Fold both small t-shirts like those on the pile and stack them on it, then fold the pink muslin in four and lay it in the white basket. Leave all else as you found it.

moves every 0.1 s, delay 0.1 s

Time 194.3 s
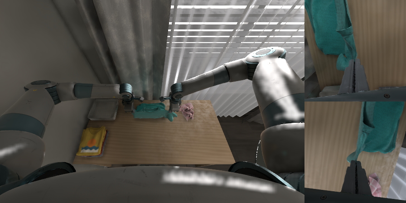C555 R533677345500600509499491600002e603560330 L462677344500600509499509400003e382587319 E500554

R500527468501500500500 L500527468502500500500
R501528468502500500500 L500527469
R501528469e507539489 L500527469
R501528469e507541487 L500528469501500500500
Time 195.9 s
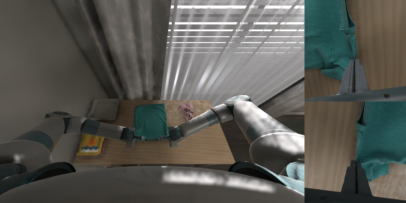C555 R533717303500599516500484599002e605608312 L461717303500599516500516401003e383619299 E500554

R500517480 L500517480
R500509488 L500509487501500500500
R500504494
hold
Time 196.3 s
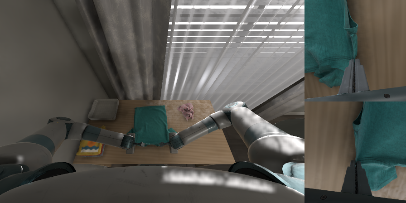C555 R534723297500599517500483599002e604615308 L462723297500599517500517401003e384624294 E500554

hold
hold
hold
R501500496499500500510 L500501497499500500510
R501501493498500500519 L500502494497500500518
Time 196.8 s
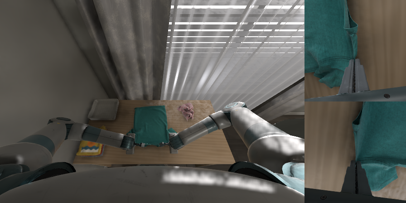C555 R533723297500599517500483599002e604615308 L462723297500599517500517401003e384624293 E500554

R501502488496500500500 L500502489495500500500
R500502485495500500509 L500501484495500500509
R500501482495500500500 L500501482495500500500
R500501481495500500500 L500502480495500500500e500500500
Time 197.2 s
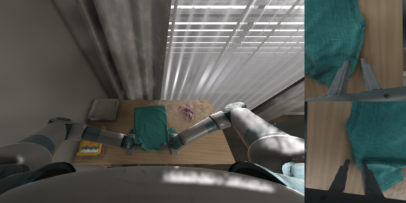C555 R534724292500599511500489599030e604616307 L461724292500599511500511401030e384625293 E500554

R500501480495499500500 L500502481494500500500
R500501481495499500500 L501501481494500500500
R500501481496500500500 L501500482
R500500482497500500500 L501500482497500500500
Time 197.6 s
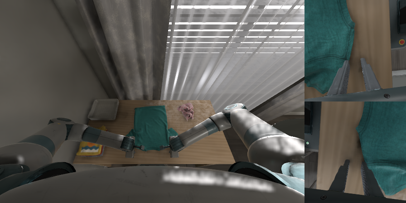C555 R534725286500600506499494600030e604617306 L461725286500600505500505400030e384625293 E500554

R500499485 L500500484
R500498488499500500500e504505493 L499498487
R501492491499500500500e509504491 L499492491499500500500
R501485492498501500500e511499494 L499484494498500500500
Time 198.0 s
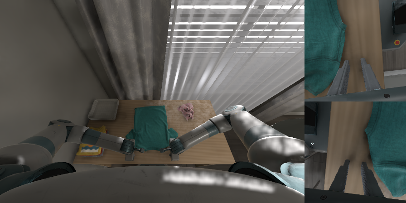C555 R534724282500600504499496600030e605619304 L461724281500600503500503400030e384626291 E500554

R503474495498502500500 L499474496497499499500
R505467497497505500500 L497467497497497500500
R511464502498509500500 L493464500498494500500
R517464506499513500500 L489464503499491500500e484483504
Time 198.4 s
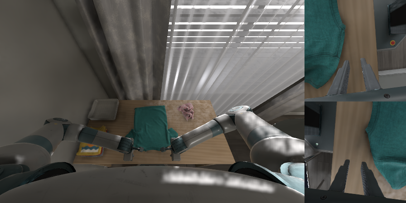C555 R535716281500600501503499600030e608616303 L461716281500600500502500400030e381623292 E500554

R522466509500515500500 L485465505500490500500
R525467512500514500500 L483467506500490500500
R523472511500511500500 L485473505500492500500
R518479509500508500500 L488480503500494500500
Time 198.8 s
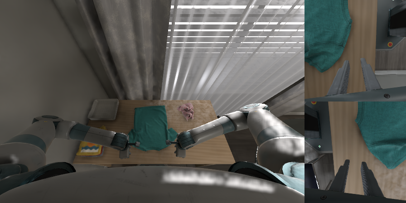C555 R543702285500600501521499598030e621607301 L455703283500600500515500401030e373616292 E500554

R510488505500505500500 L493488502
R504494502 L497494501
R501498500
hold
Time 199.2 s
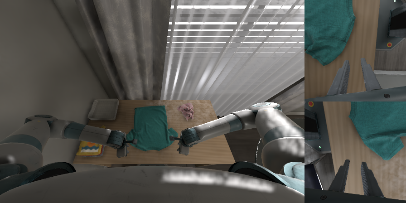C555 R546699286500600501525500597030e624604300 L453700284501600500517500402030e371614292 E500554

hold
R495499499500504500500 L500498506500497500500
R489498500500508500500e491505505 L500497514500494500500
R481497502500513500500e484510507 L500496526500489500500
R474497504500517500500e480514508 L500496534500486500500
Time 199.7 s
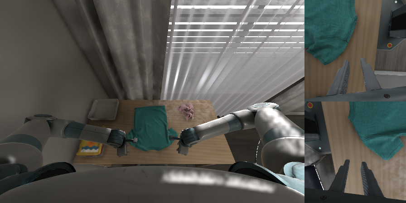C555 R544699286500600501529499596030e623605300 L453699286500600500520500402030e370613293 E500554

R470497506500520500500e476517507 L499496539500483500500
R468497506500522500500e475518507 L499495540500483500500
R468497506500522500500 L500495540501482501500
R467497506500522500500 L500495539501483501500
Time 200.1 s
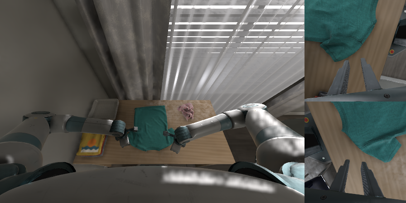C555 R534699289500600500553500585030e613612303 L453698300500600500540499409030e371610296 E500554

R466497507500521501500 L500495539500483500500
R466497508500521501500 L500495539500483500500e505493511
R465497509500521500500 L500496539500482500500e506494511
R465498509500521500500 L501497538501482500500e507496511
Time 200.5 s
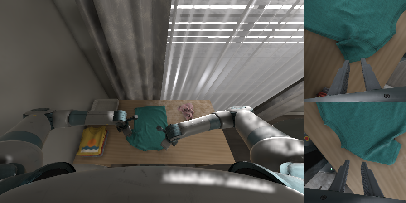C555 R523698291500600500571500571030e606617304 L453697312500600499557500418030e372609298 E500554

R464498509501521500500 L500498537501482500500
R464498509501521500500 L500497537501483500500
R463498508500522500500 L500498536500483500500
R463499509500522500500e465514502 L500498536501483500500
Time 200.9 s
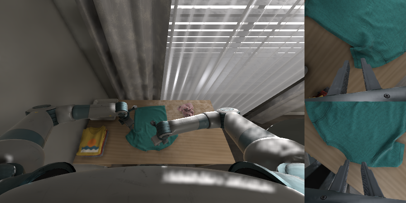C555 R511697294500600500586500550030e594623305 L453696326500600500573500432030e375608302 E500554

R463499510500521500500 L501499535500484500500
R463499511501521500500 L501499535500485500500
R463499511501521499500 L502499535500486499500
R462499511500521499500 L502499534501486499500
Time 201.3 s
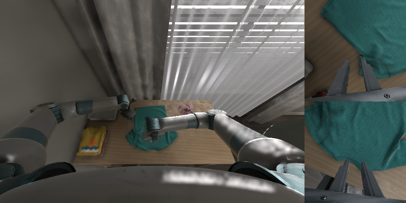C555 R498697298501600499597499526030e582628305 L454696338500600499585499447030e379608305 E500554

R461499511500521499500 L503499534501486499500
R460499512500521499500 L502499533501486499500
R460499513501522499500e458505498 L504500533500485499500
R460500514501521499500 L503500532500485499500
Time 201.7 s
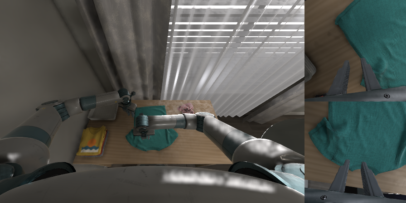C555 R483697303503600498600497497030e564633304 L454696352502600499594498465030e384608309 E500554

R459500515501521499500 L504500533500486499500
R458500515500521499500 L504500532501486499500
R457499514500522499500 L505501532501486499500
R457499515500521499500 L505501531501486499500
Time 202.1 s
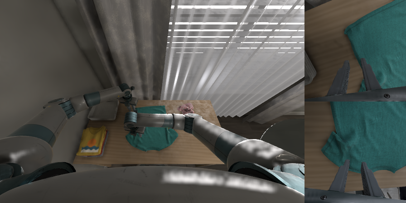C555 R468698309504600498596495471030e547634302 L456697364503600499598496482030e390609312 E500554

R457499515501521499500e453494496 L504501531500486499500
R458500516501520500500e454491497 L504501530500486499500
R463500514501518500500 L504501526500488499500
R472500510501514500500 L504501519501491499500
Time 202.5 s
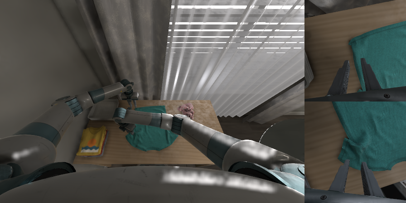C555 R455698314505600496587494451030e535632301 L457697374505600499600495497030e396609315 E500554

R484499505501508500500 L503500511
L502499504501498500500
hold
hold
